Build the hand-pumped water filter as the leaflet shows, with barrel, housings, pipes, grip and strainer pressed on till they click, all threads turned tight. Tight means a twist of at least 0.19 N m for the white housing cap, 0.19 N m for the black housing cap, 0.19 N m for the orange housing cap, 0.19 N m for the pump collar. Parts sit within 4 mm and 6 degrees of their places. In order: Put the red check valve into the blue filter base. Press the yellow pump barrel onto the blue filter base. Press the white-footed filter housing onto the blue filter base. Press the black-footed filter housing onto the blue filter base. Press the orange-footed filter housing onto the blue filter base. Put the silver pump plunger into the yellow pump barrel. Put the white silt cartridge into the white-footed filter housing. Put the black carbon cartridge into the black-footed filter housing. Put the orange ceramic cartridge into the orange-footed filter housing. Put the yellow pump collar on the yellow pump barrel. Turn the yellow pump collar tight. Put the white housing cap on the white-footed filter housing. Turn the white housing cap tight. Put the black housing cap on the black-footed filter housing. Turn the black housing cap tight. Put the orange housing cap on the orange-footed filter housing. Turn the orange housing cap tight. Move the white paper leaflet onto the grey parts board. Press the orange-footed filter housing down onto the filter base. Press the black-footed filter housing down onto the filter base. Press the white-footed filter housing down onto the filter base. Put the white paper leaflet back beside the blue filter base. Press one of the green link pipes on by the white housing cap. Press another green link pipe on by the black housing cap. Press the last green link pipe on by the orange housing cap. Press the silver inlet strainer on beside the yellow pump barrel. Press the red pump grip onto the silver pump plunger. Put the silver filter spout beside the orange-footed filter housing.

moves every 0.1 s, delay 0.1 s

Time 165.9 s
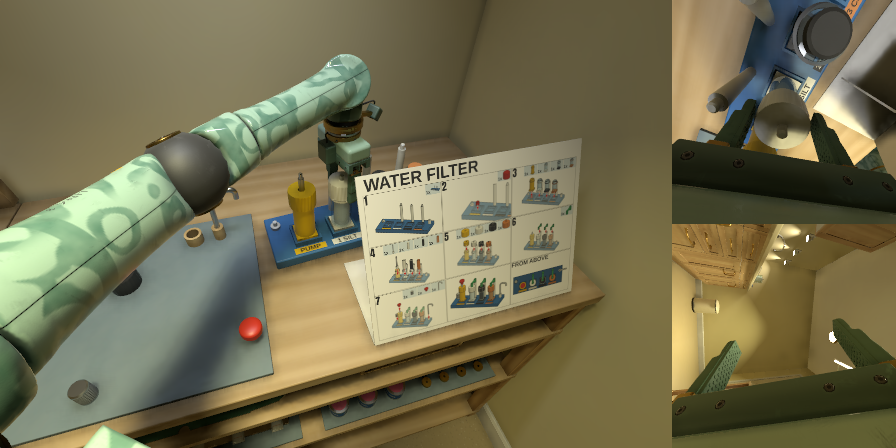C545 R529672153423472442544412484110e578617199 L506610380501600500553500415065e459557324

L500499500500496500500
L500499500500477500500
L500499500500458500500
L500500500500449500500
L500500500501447500500
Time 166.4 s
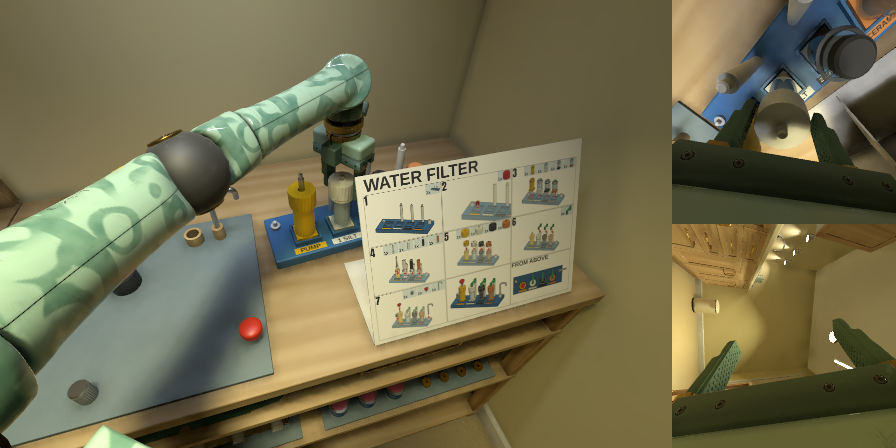C545 R529672153423472442544412484110e578617199 L506610380501600500584499446065e460557324

L500499500501447500500
L499499500500447500500
L499499499500448500500
L500500499501448500500e497496502
L500500500501448500500
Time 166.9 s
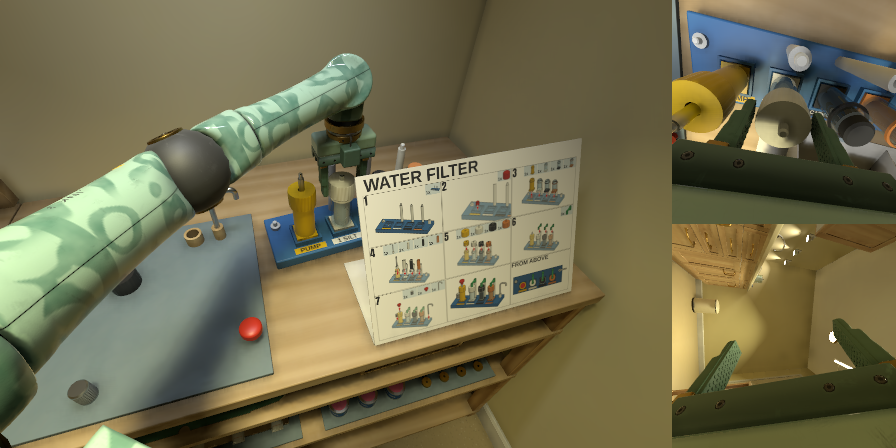C545 R529672153423472442544412485110e578617199 L506610380500600501591500542065e460557324

L500499500500447499500
L500499499500447499500
L499500499500448500500
L499499499500448500500
L500499500500447500500
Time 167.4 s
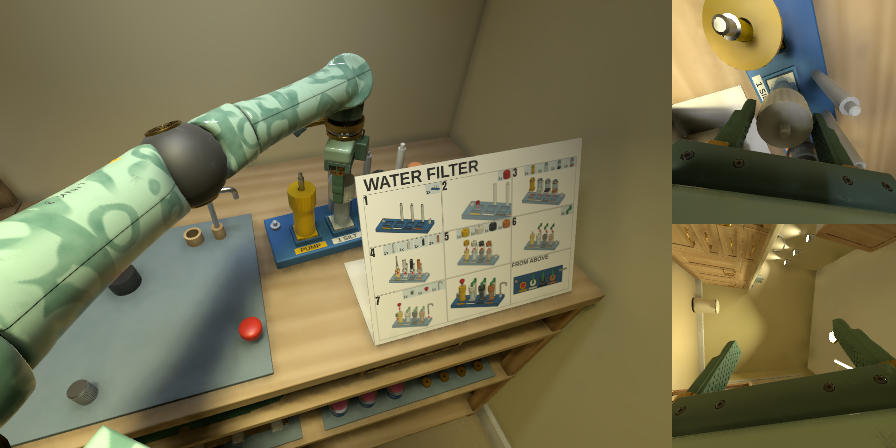C545 R529672153423472442544412484110e579617199 L506610380499600500512500599065e459555325

L500499500500447500500
L500499499500447500500e499494500
L500500499500447500500
L500500500501448499500
L500499500501448499500
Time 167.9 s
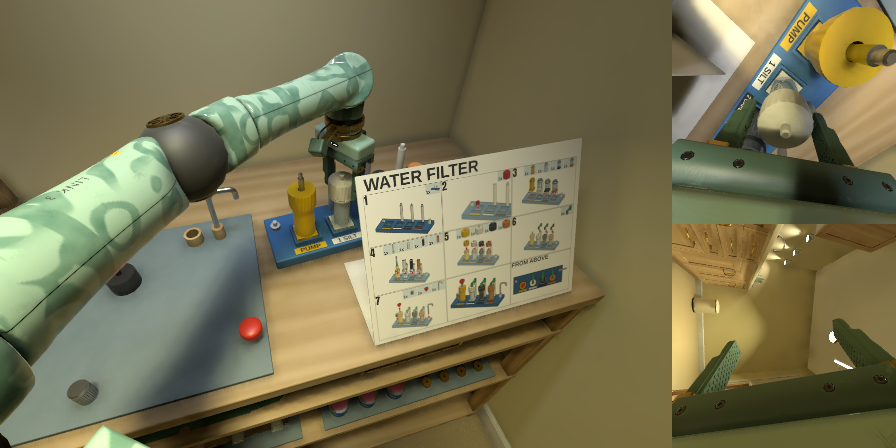C545 R529672153423472442544412484110e579617199 L506610380500600499416500555065e459553325

L500499500500447499500
L500499500500447500500
L500499499500447500500
L500499499500448499500
L499500500500448499500e497494501
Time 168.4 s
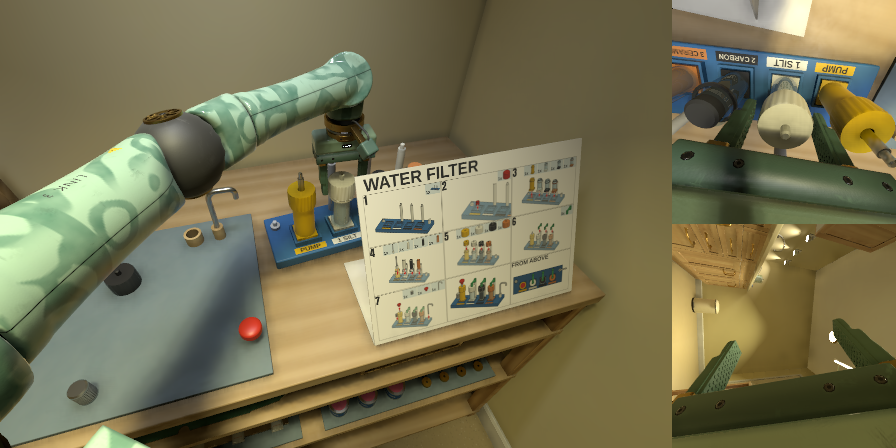C545 R529672153423472442544412484110e579617199 L506610380500600499405500468065e459552325

L500500500500447500500
L500499500501451500488
L500499500501470500500
L499499500500490500500
hold
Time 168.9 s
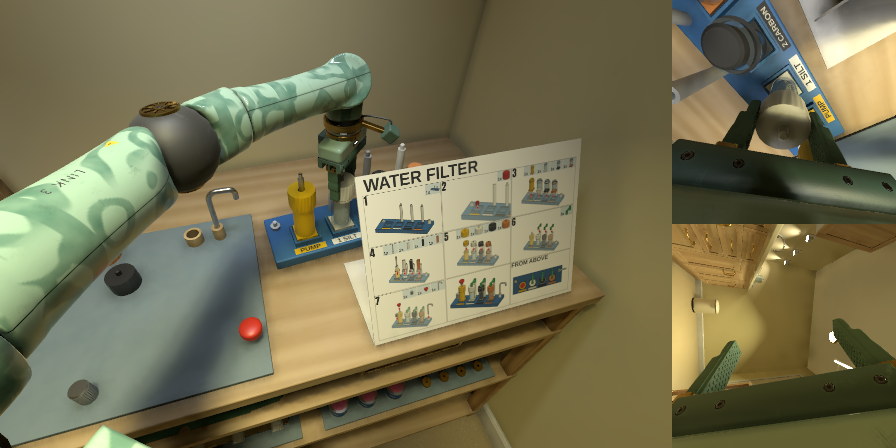C545 R529672153423472442544412485110e578617199 L506610380501600500455500411055e458550325

L500500500500504500500
L500500500500523500500
L500501499500542500500
L500501500501551500500
L500501500501553500500
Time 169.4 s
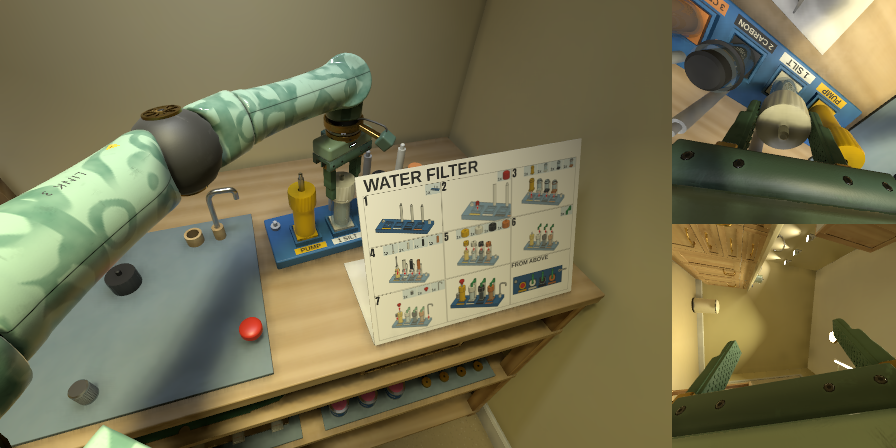C545 R529672153423472442544412484110e578617199 L506610380501600500416501446055e458551325

L500501500500553500500
L500501501500553500500
L501501501500553500500
L501502500500552500500e500501500
L501502500501553500500
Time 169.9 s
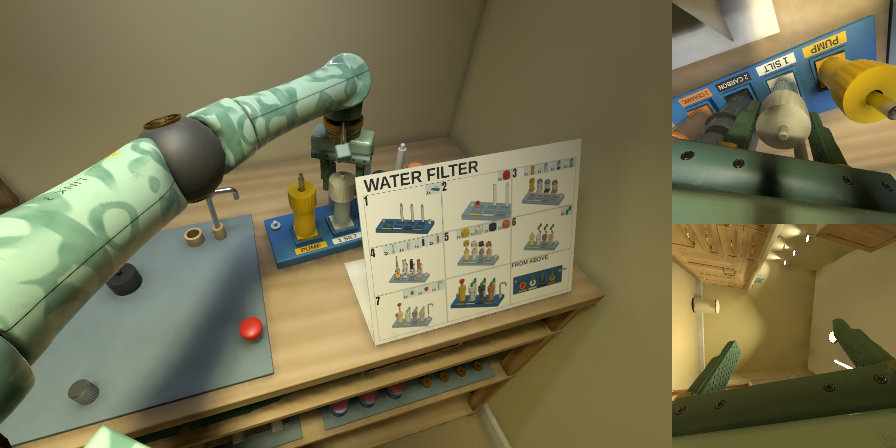C545 R529672153423472442544412484110e578617199 L506610380500600499406501533055e459553325

L501502500500553500500
L501502500500553500500
L501502500500552499500
L500503500500553500500
L500502500500553500500
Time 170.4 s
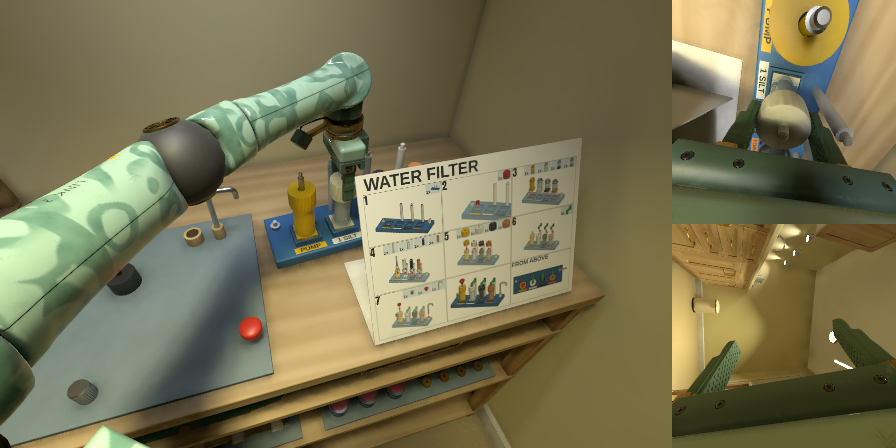C545 R529672153423472442544412484110e579617199 L506610380501600500478500598055e459554325

L500502500500552500500
L500503500500553500500
L500503500500553500500
L501502500501553500500e499501500
L501502500501553500500
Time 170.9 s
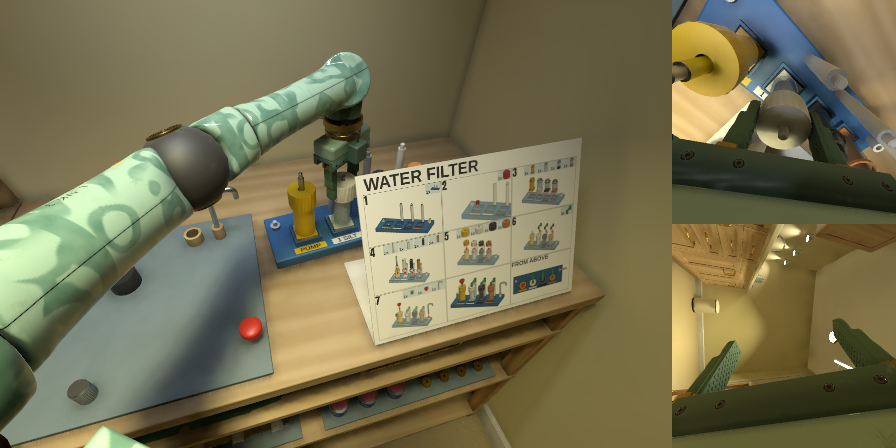C545 R529672153423472442544412484110e579617199 L506610380501600499571500570055e460556325

L501502500500553500500
L501502500500553500500
L501502500501552500500
L500502500501552499500
L500502500500553499500
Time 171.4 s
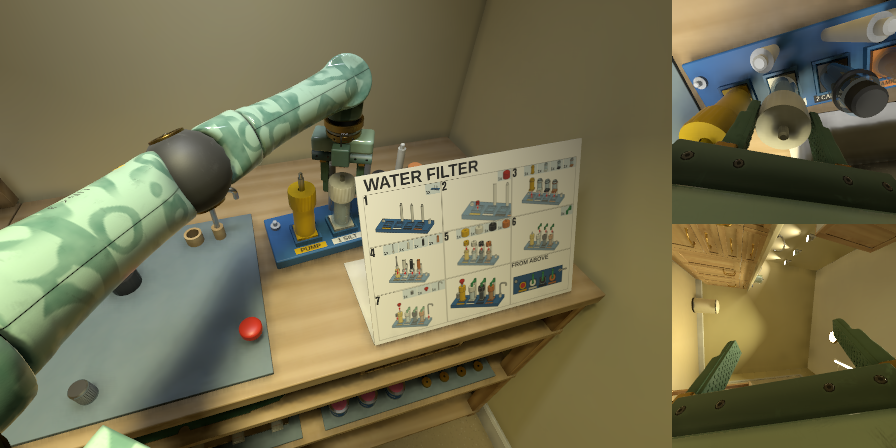C545 R529672153423472442544412484110e579617199 L506610380500600500594500467055e460557324

L501502499500553500500
L501502499500550500500
L501502499500531499500
hold
L500501499500503500500
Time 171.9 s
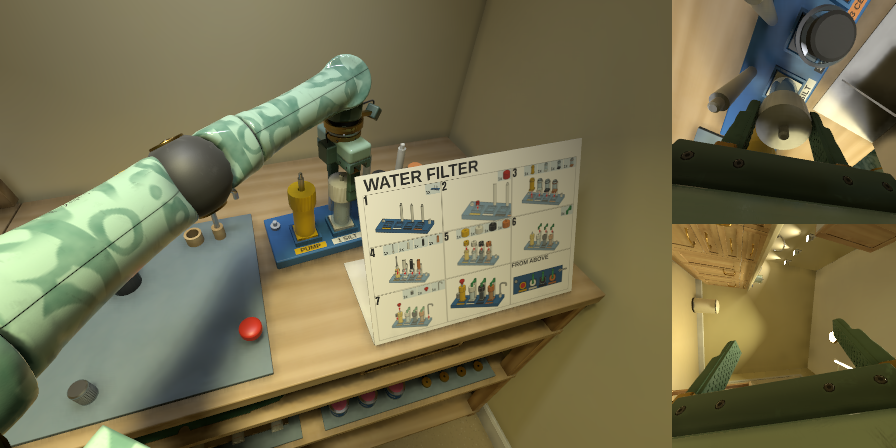C545 R529672153423472442544412484110e579617199 L506610380501600500554500416056e460558324

hold
hold
L500501499500501500510
hold
hold
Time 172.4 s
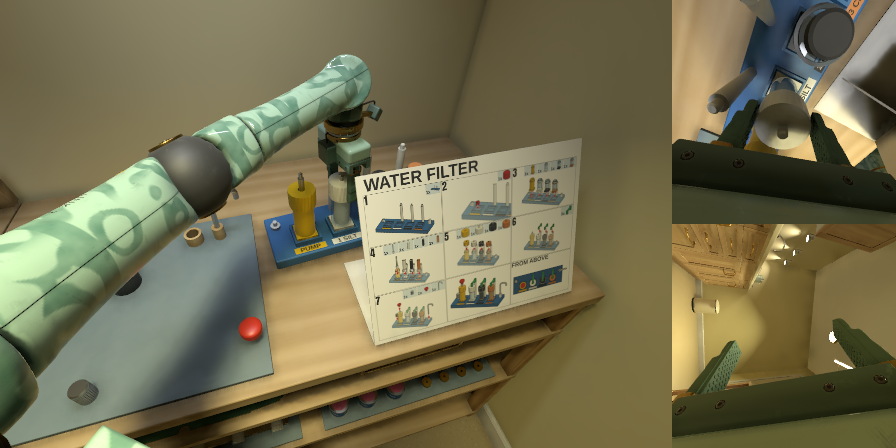C545 R529672153423472442544412484110e579617199 L506611380500600500553500415065e460558324

hold
L500496500
L500490500e498492502
L500479500
L499467500500499499500
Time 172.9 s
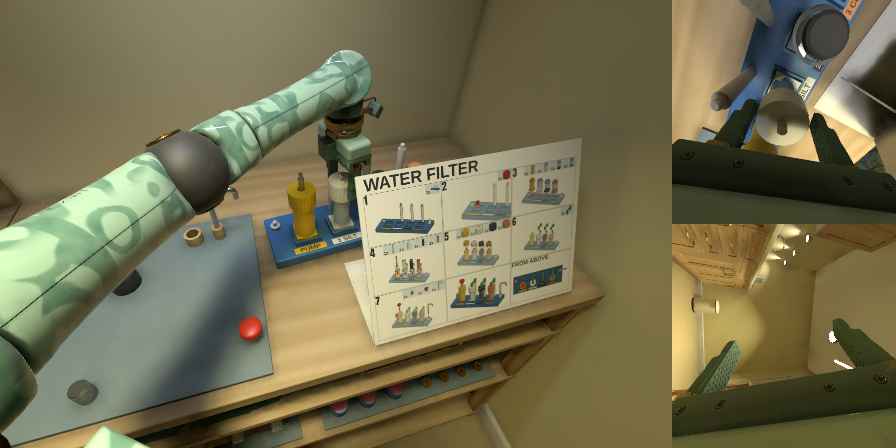C545 R529672153423472442544412484110e578617199 L506608380500600500553500415065e459557324

L492460497500492499500
L479460493501479498500
L468467490503468497506
L461478488503462497500
L458488487503459497500
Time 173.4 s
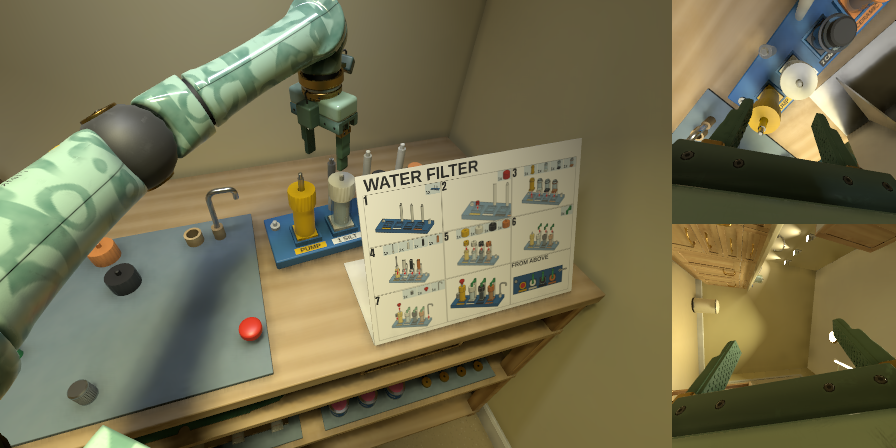C545 R529672153423472442544412484110e579617199 L494587377504600506584500446071e439550326

L458496486503459498500
L457500486504459499500
L456502487504459500500
L456508487504458500500
L457515486504458500500
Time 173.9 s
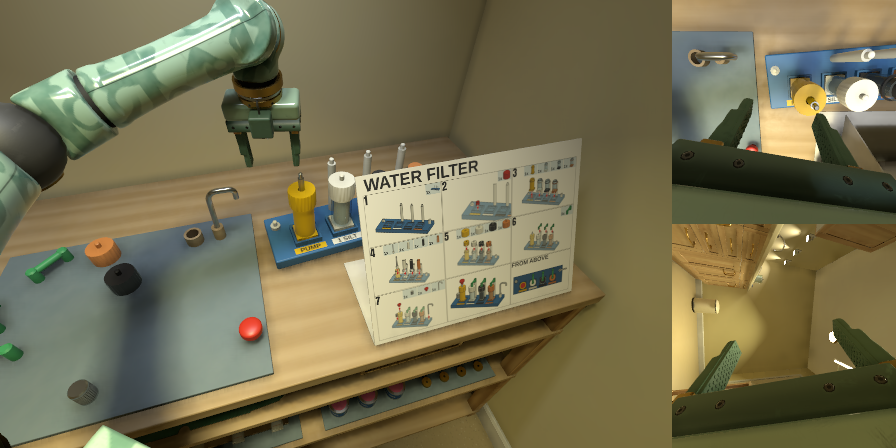C545 R529672153423472442544412484110e579617199 L470588370497599515598499521071e413548320

L456520486503459502500
L456521486503460503500
L456521486503459503500
L456521485503459503500
L456521484502459504500
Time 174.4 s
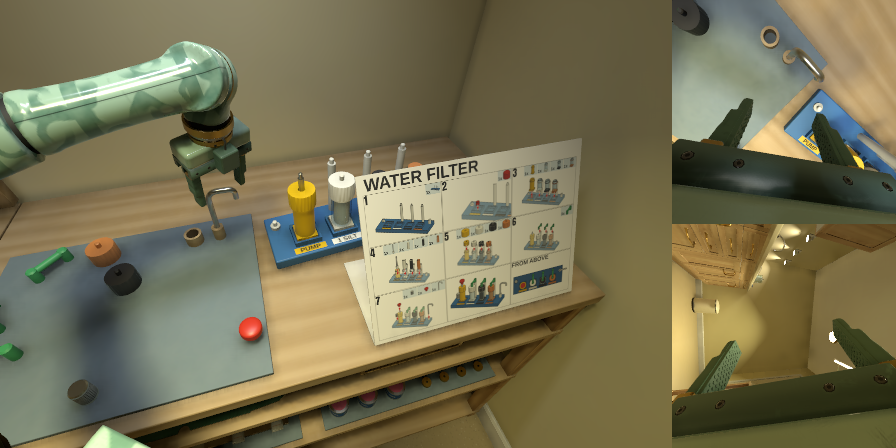C545 R529672153423472442544412484110e579617199 L448598363483598514561500580071e400547313

L457521484501459504500
L458521484501459504500
L457521483500459505500
L457521482499460505500
L459521482499460504500
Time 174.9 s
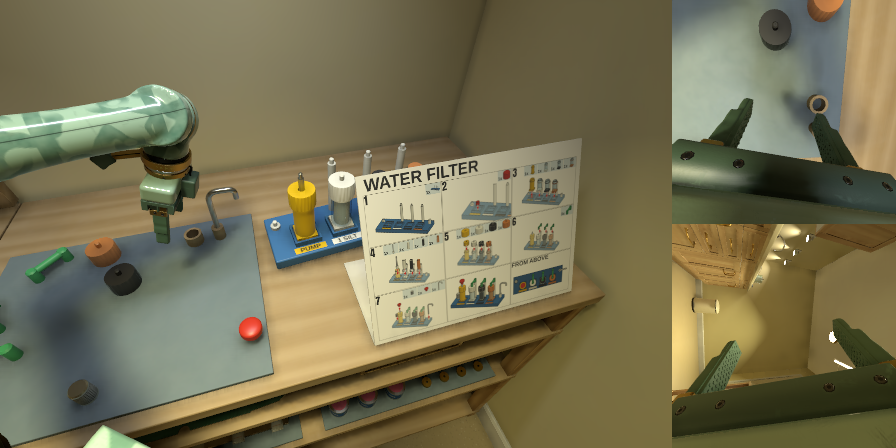C545 R529672153423472442544412484110e579617199 L422612353469595493479500598071e389548304

L460521482498459504500
L460520483498460504500
L464518484498464504500
L472515487498471502500
L478513490498477501500
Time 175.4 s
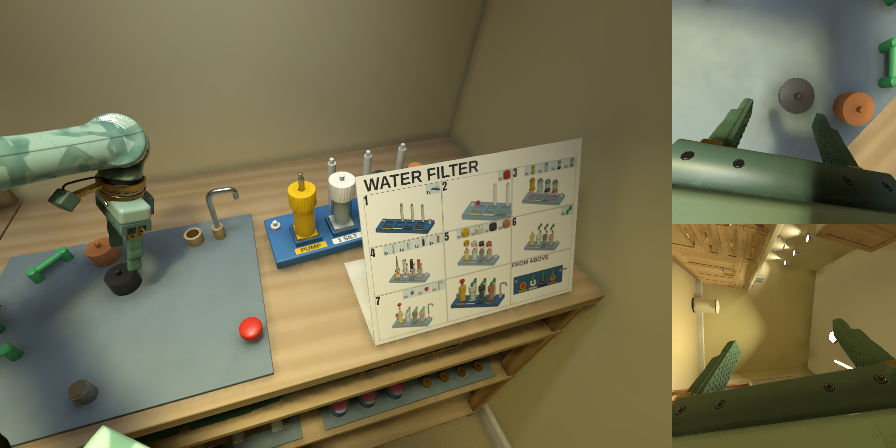C545 R529672153423472442544412484110e579617199 L402622344477592469420500560071e384549298

L484511493498483501500
L490507495499490501500
L496503498500496501500
hold
hold
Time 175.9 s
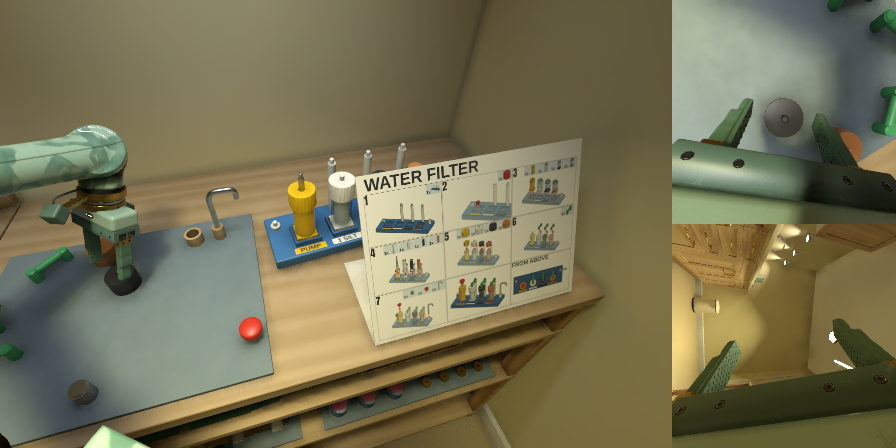C545 R529672153423472442544412484110e579617199 L397626342482591464411500545071e384550297

L499503503500501499500
L498508506500502499500
L499513504
L500517501
L500518500e505504505
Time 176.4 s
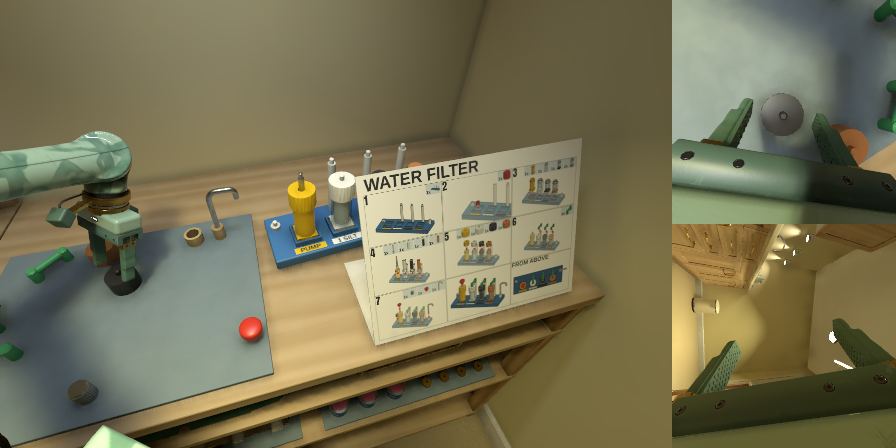C545 R529672153423472442544412484110e579617199 L396630344482591464412501547071e385552299

L500518500
L500514501
L500510500
hold
L500501499
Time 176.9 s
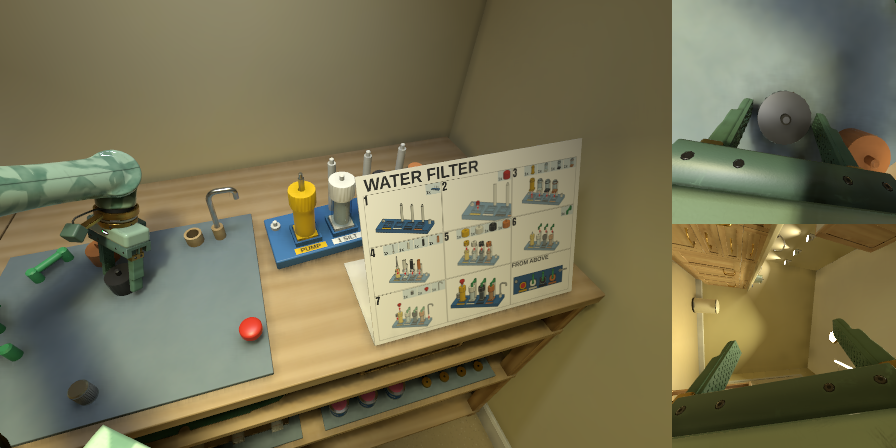C545 R529672153423472442544412484110e578617199 L396638344482591464412501547071e388554301

hold
L500499500500500500475
L500499500
hold
hold
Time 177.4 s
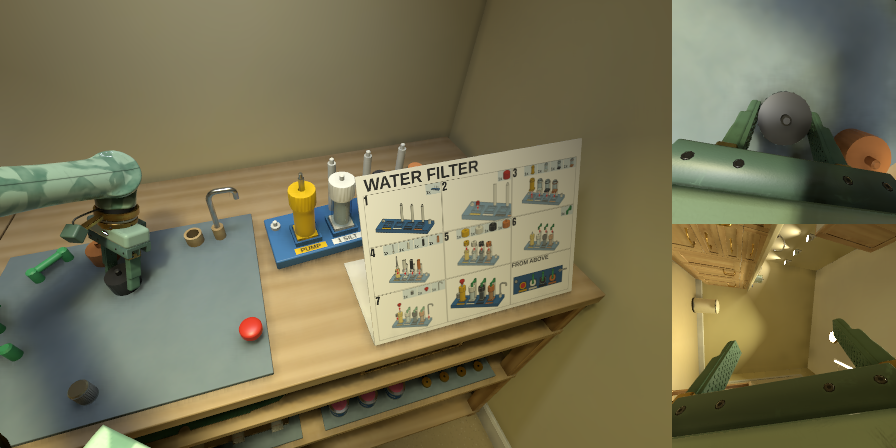C545 R529672153423472442544412484110e578617199 L396638344482591464412501547055e388554301

L500500500
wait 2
L504487502500498500500
L510474506500495500500
L522466513500489500500
L535463520500483500500
L543461524500479500500
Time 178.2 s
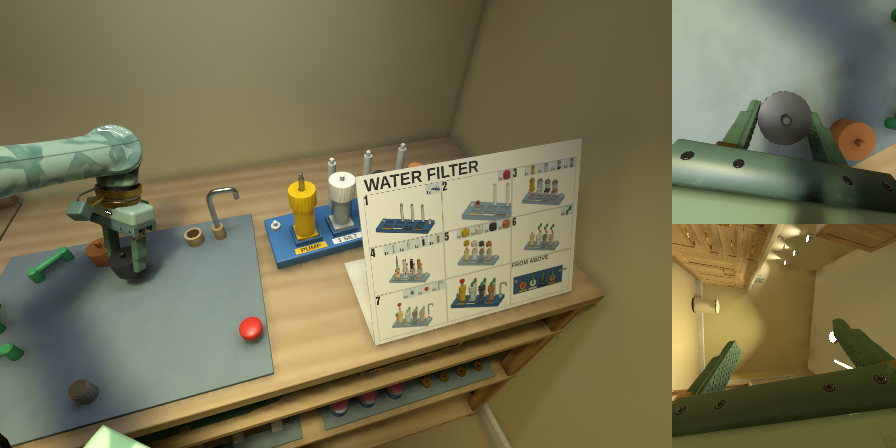C545 R529672153423472442544412484110e579617199 L403627348486592462406500535055e389552303

L547461524500477500500
L549461522500477500500
L550461520500477500500
L549462518500477499500
L546465515500478499500
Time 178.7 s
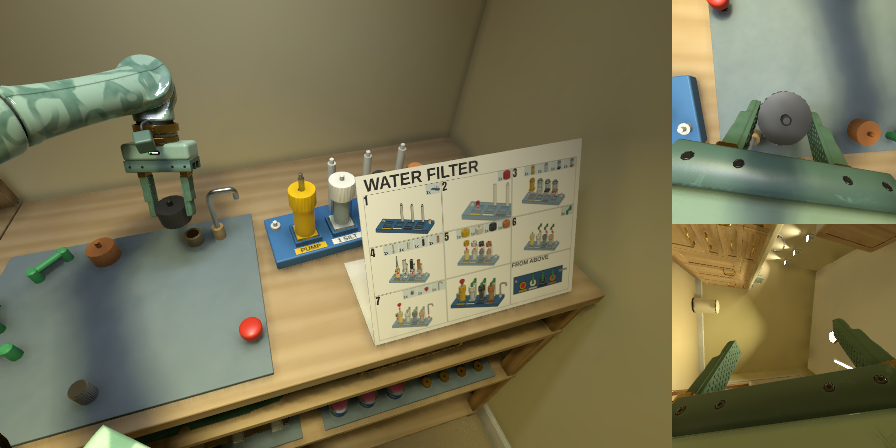C545 R529672153423472442544412484110e578617199 L430605360503592460400500493055e401544314

L538471510500482500500
L528479506500487500500
L515489503500493499500
L504497501
hold
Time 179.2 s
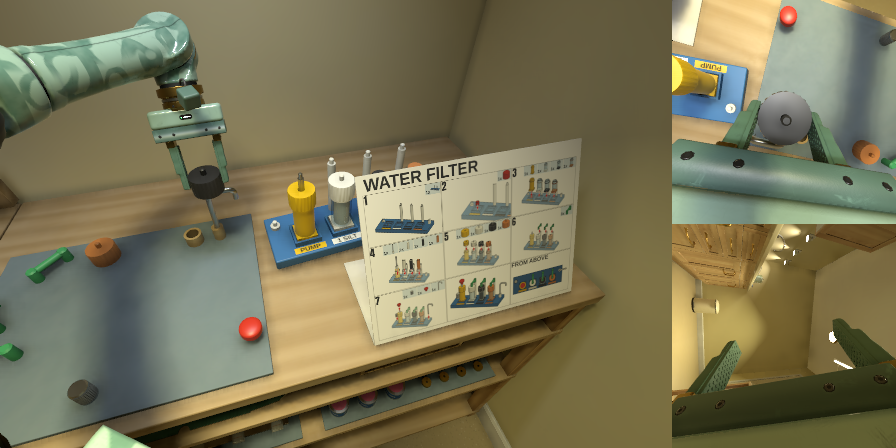C545 R529672153423472442544412484110e578617199 L445593365513591462405500468055e409538319

L499500500500500500500
hold
B503498500
B509494500
B515490500
B520486501
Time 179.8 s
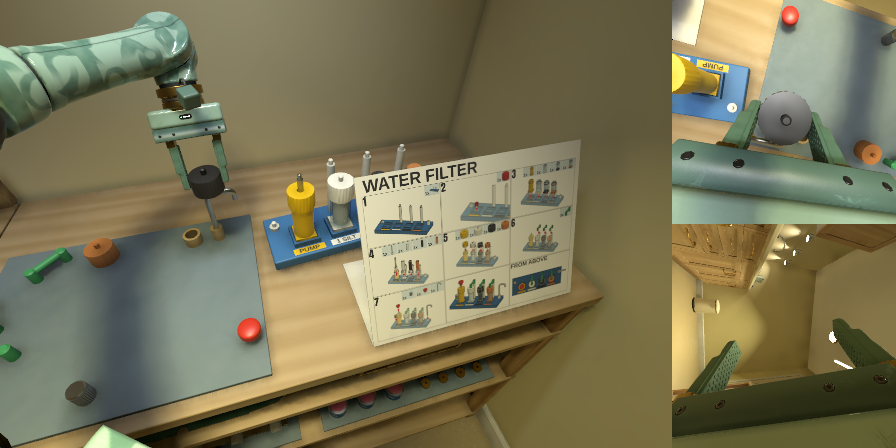C545 R529672153423472442544412484110e580617200 L445593365514591462405501468055e411538320

B525483501
B528482501
B529481501
B529480501
B529480500
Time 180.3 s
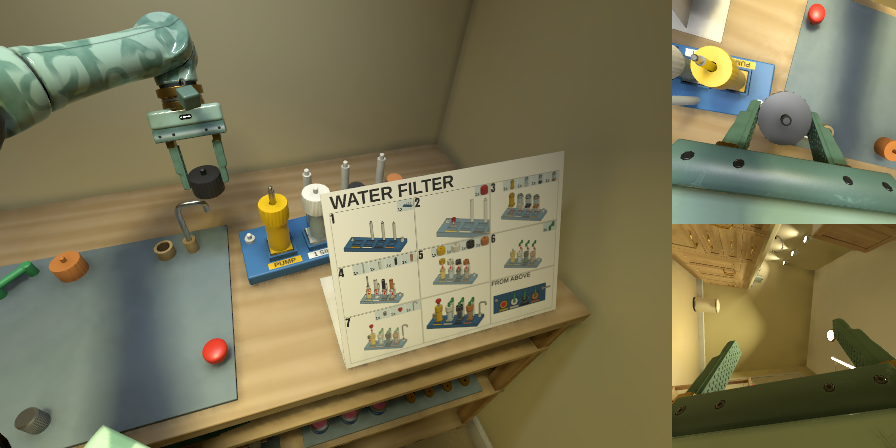C545 R529672153423472442544412485110e578617199 L445594365513591462405501468055e409538319

L501499499 B526482500
B522485501
B517489501
B512493500
B506496500
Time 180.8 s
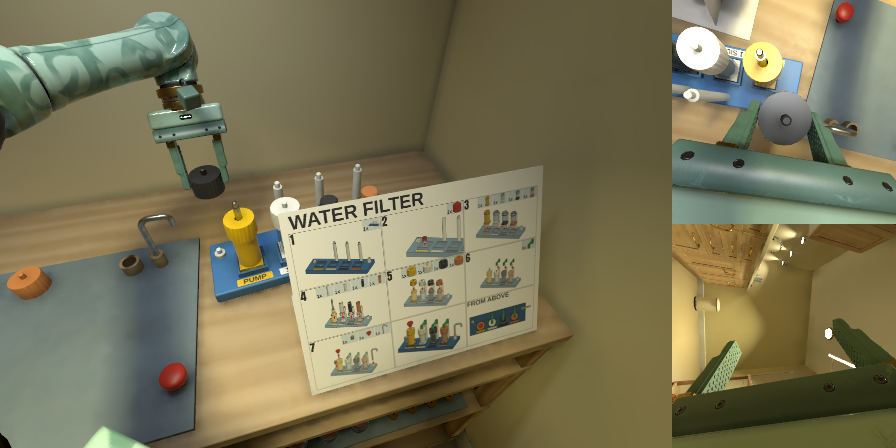C545 R529672153423472442544412485110e578617199 L445594365513591462405500468055e409538318

hold
hold
hold
hold
hold
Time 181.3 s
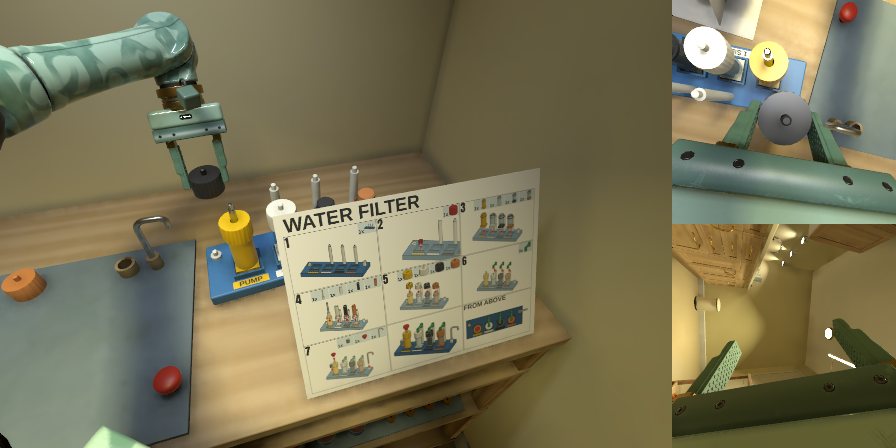C545 R529672153423472442544412484110e579617199 L445593365513591462405501468055e410538319

hold
hold
L512497500500495500500
L525495500500489500500
L538494500500484500500
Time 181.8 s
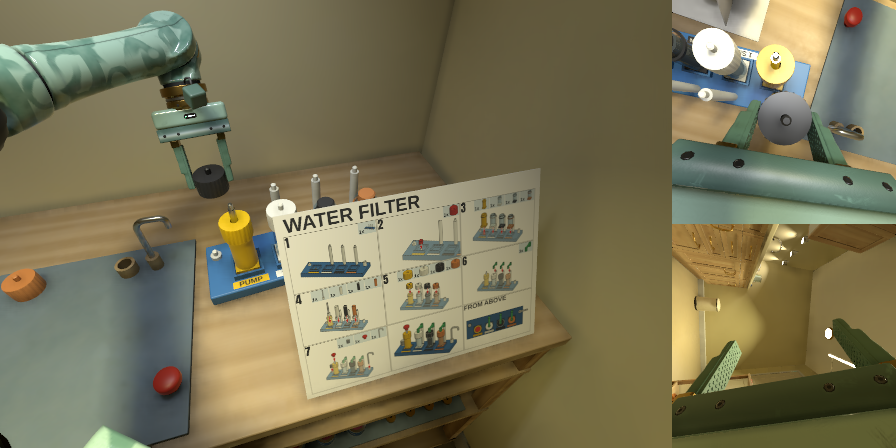C545 R529672153423472442544412484110e579617199 L449593365515591462407500463055e410538319

L547493500500479500500
L553494501500476500500
L557496501500475499500
L558499501501475499500
L554502502501476499500
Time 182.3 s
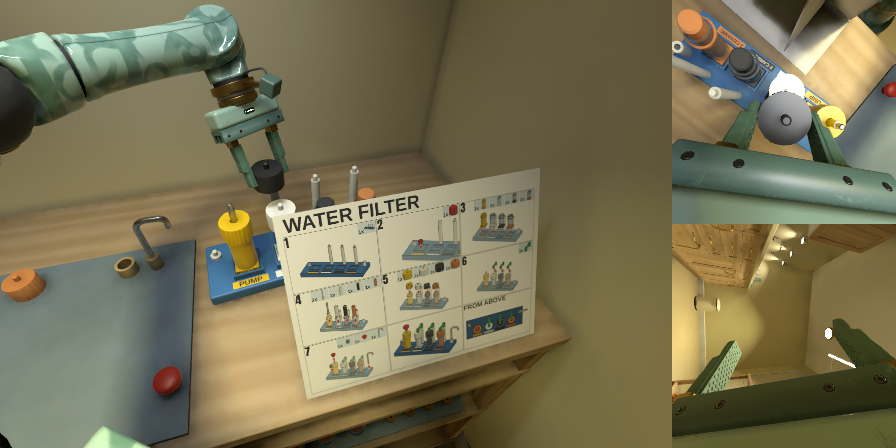C545 R529672153423472442544412484110e578617199 L476591365529591471430499428055e417536322

L544505501501480499500
L535508501500484499500
L525508501500488499500
L517507501500492500500
L509504500501496500500
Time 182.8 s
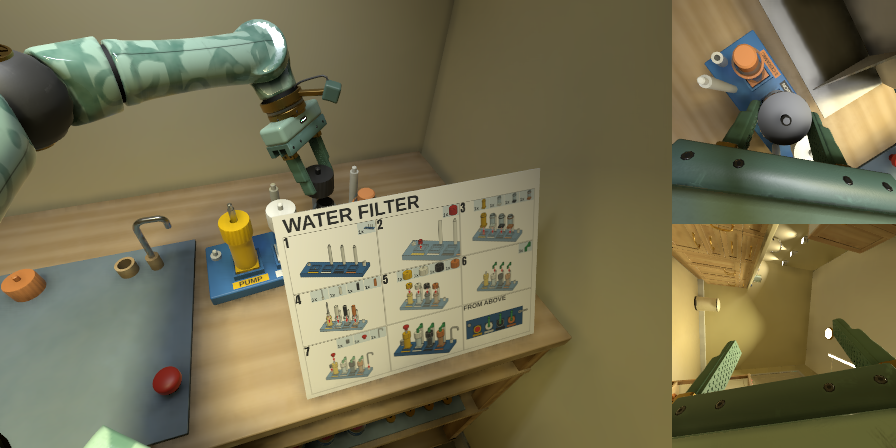C545 R529672153423472442544412484110e578617199 L496594365536591482456500410055e424536324

hold
hold
hold
L500507499499500500500
L501514499
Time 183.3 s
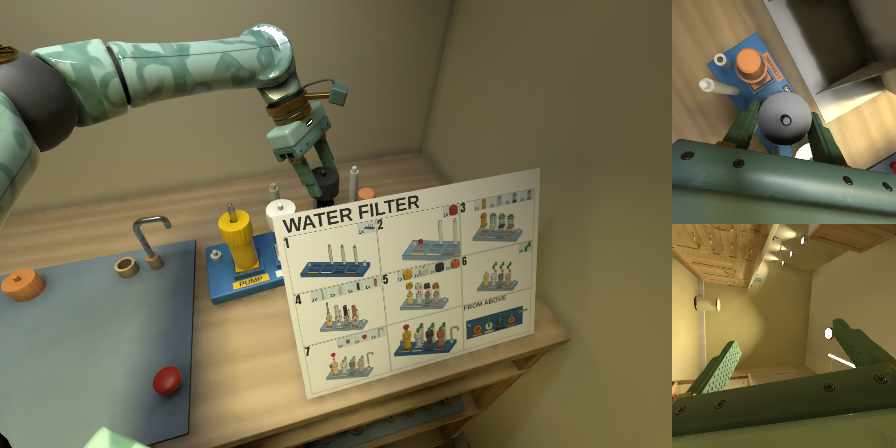C545 R529672153423472442544412484110e578617199 L498595366537591483458500409055e425536325

L501516499
L500515499
L500512500
L500509500
L500506499
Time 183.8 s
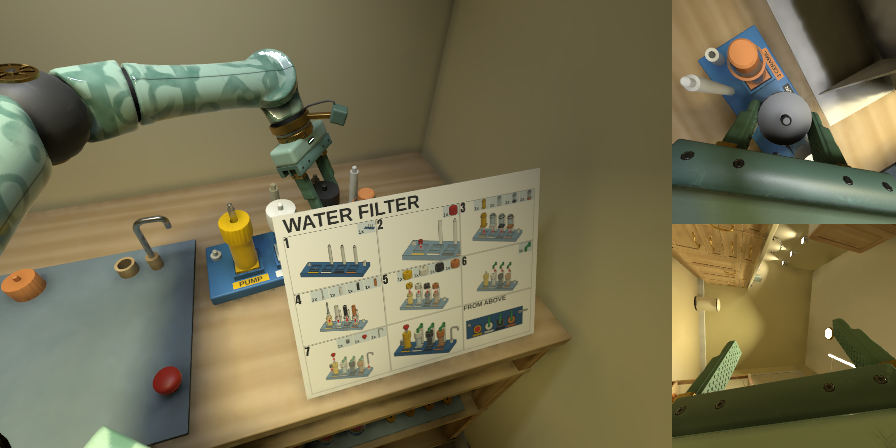C545 R529672153423472442544412484110e578617199 L498603365537591482458500409055e426541325

L500505499
L500504500e501499500
L500504500
hold
hold
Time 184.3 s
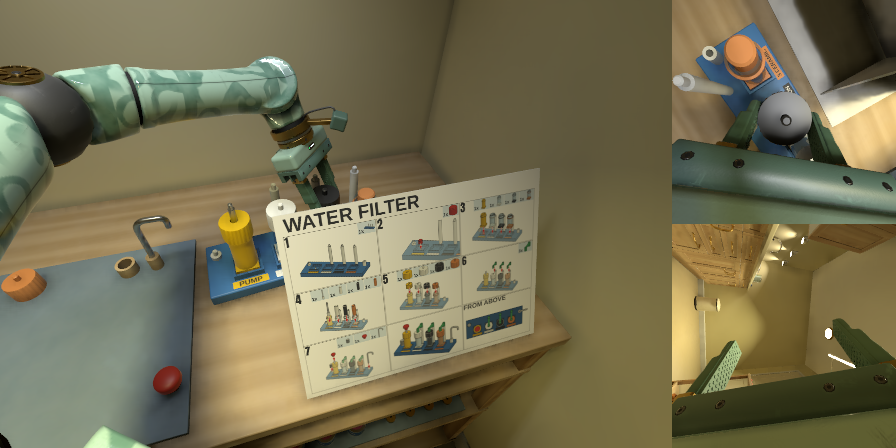C545 R529672153423472442544412484110e579617199 L498605365537591483458500409055e426541325

L500500500
L500498500
L499497500
L499497500
L499500500
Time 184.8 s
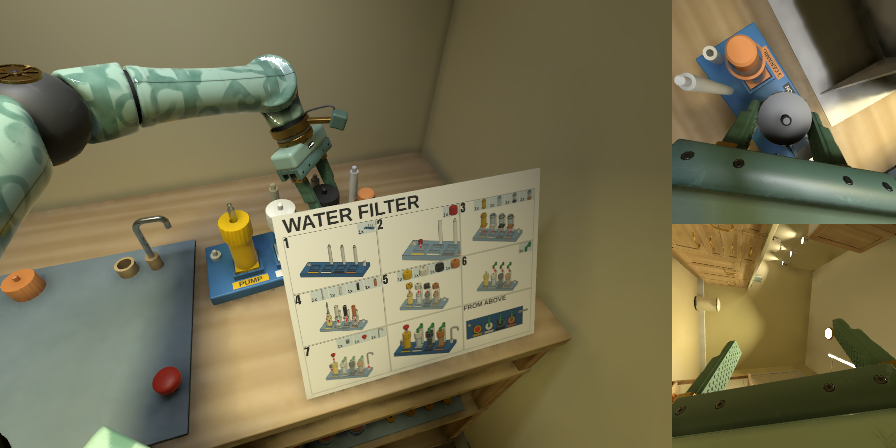C545 R529672153423472442544412484110e579617199 L498605365537591482458500409055e426541325

L500502500
L500503500
L500503500
L500502500
hold
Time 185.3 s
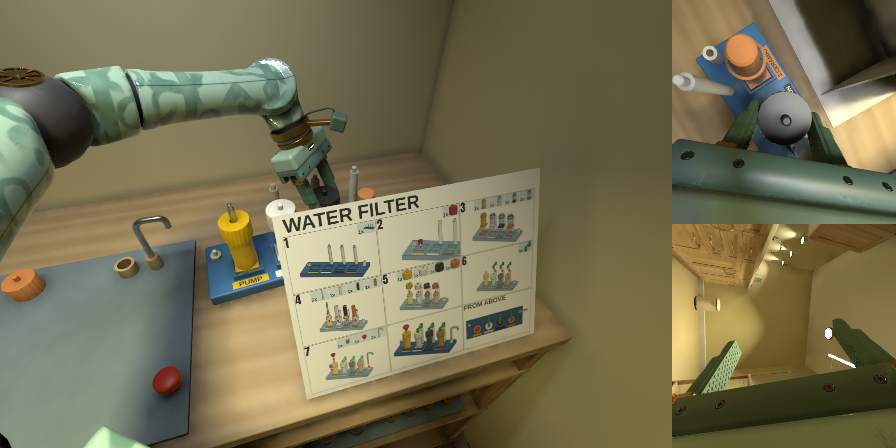C545 R529672153423472442544412484110e579617199 L498606365537591482458500409055e426542325

hold
L499499499500500500500
hold
L500499500500500500510
hold
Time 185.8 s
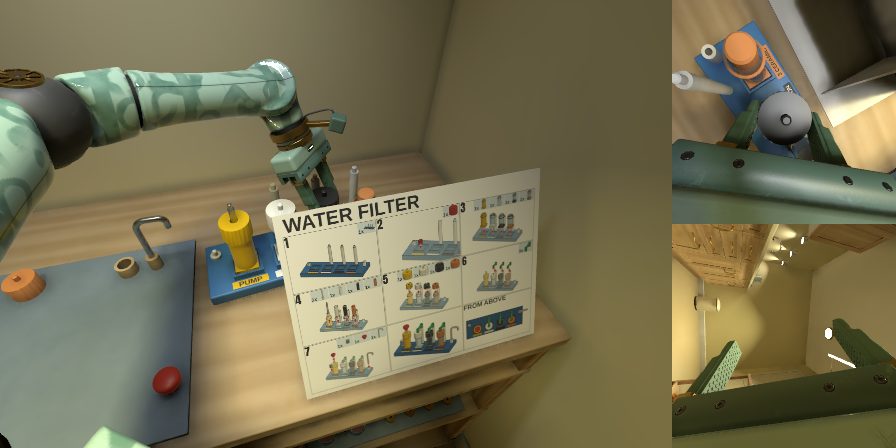C545 R529672153423472442544412484110e579617199 L498606365537591482458500409056e426542325

hold
L500500500501496505500
L499501500504492510500
L499501500505490512500
L499501500504490513500
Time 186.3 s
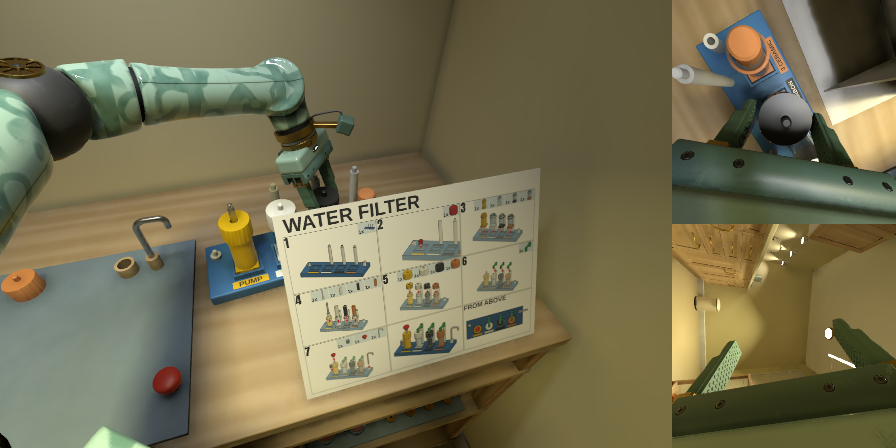C545 R529672153423472442544412484110e578617199 L498607366527596490467499406065e428538325

L499501500504490513500
L499501500504490513500
L499500500503490514500
L499500500502490513488
L500500500501494509500
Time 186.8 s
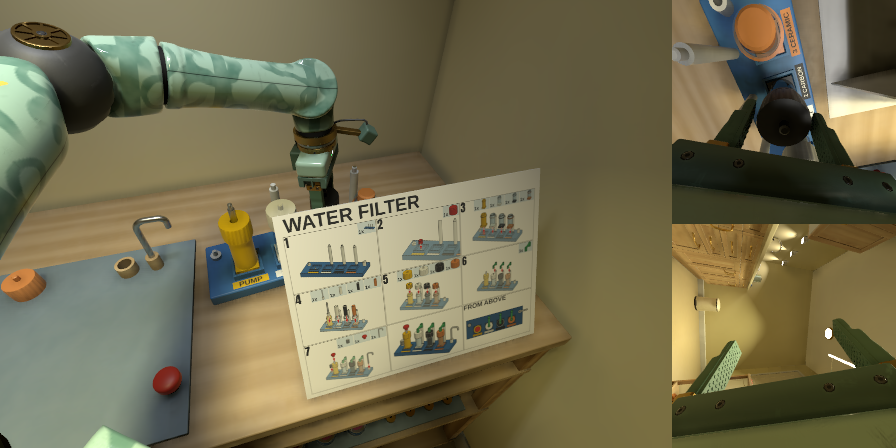C545 R529672153423472442544412484110e578617199 L497607366503600499486499401063e438532326

hold
hold
L499500499500501500500
L499500499500518500500
L500501499500540500500
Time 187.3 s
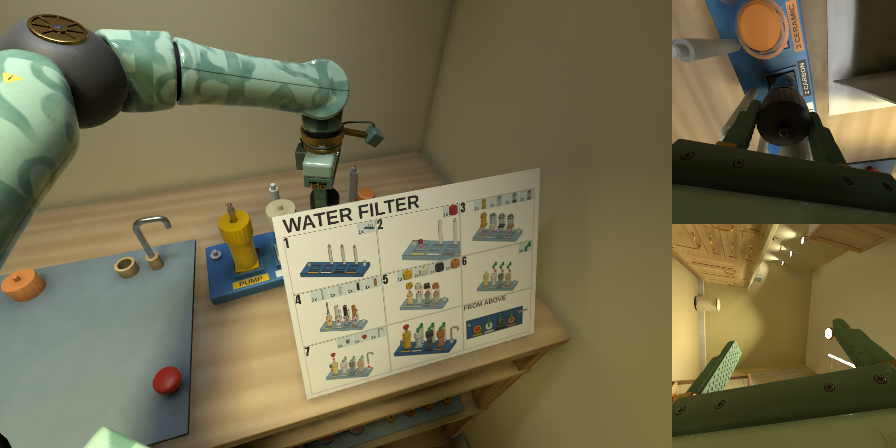C545 R529672153423472442544412484110e578617199 L497607366501600499476499403055e439532326

L499502500500550500500
L499502500500552500500e498509501
L499502500500554500500
L499502500500553500500
L499502500500553500500
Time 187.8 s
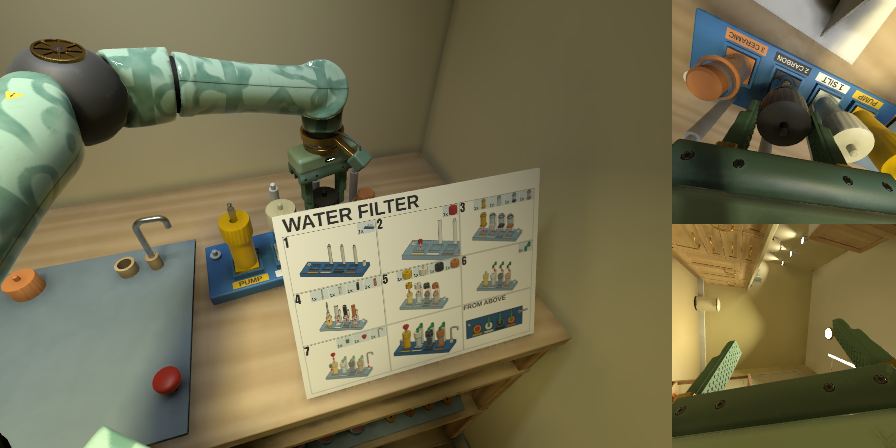C545 R529672153423472442544412484110e579617199 L497607366500600499409500457055e438536327

L499502500500553500500
L499502500500553500500
L499502500500553500500
L499502500500553500500
L499502500500553500500
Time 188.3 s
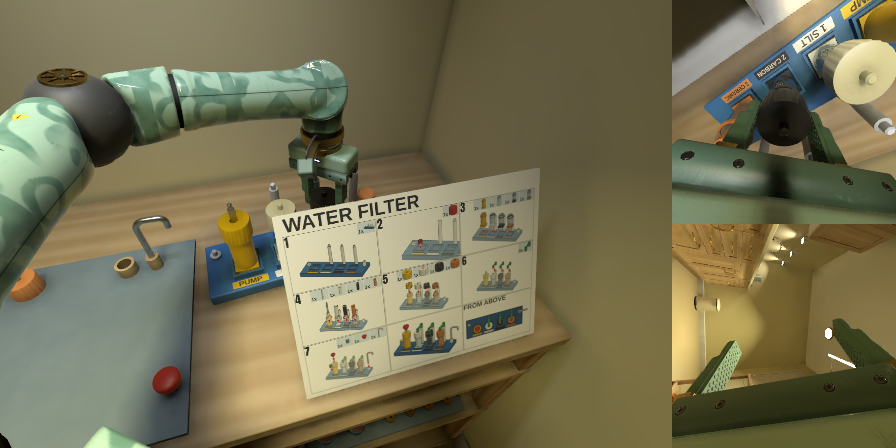C545 R529672153423472442544412484110e579617199 L497608366500600499416501554055e436542327

L499502500500554500500
L499502500500554500500
L499502500500553500500
L499502500500553501500
L499502500500554501500e501506499
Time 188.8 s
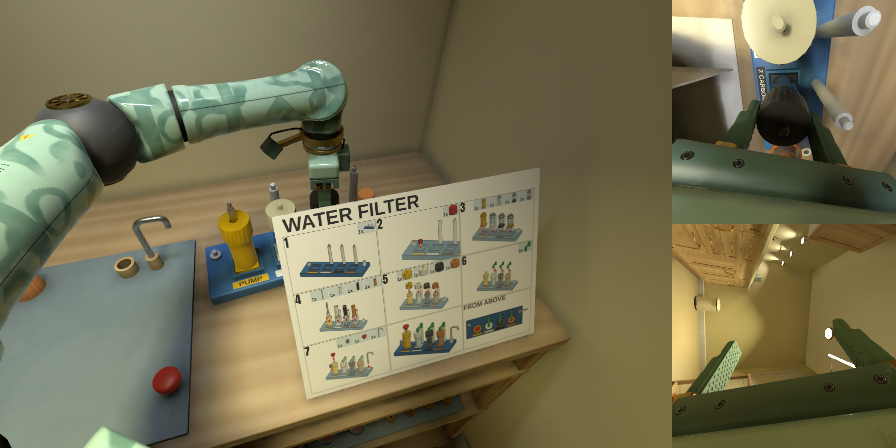C545 R529672153423472442544412484110e579617199 L497608366500600500512500599055e436549326

L499502500499554500500
L499502500499553500500
L499502499500553500500
L499502499500553501500
L499502499499553501500
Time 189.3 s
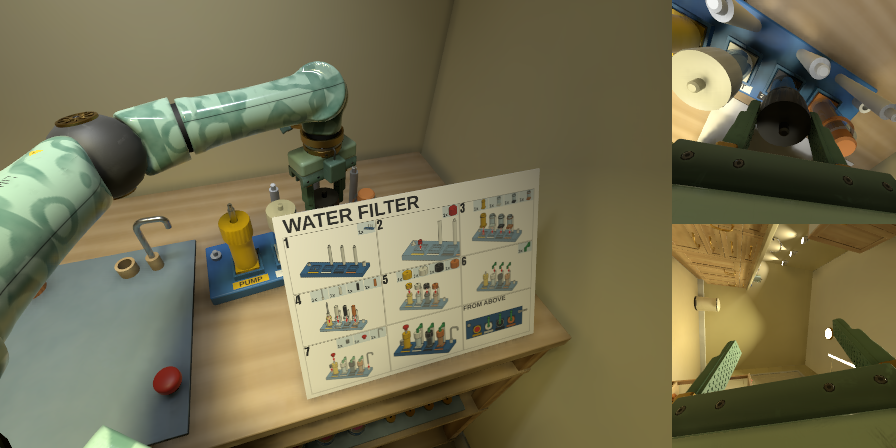C545 R529672153423472442544412485110e578617199 L497608366501600500586499551055e436553326

L499502499499553501500
L499502499499553500500
L499502500499554500500
L499502500500553501500
L499502500500553501500
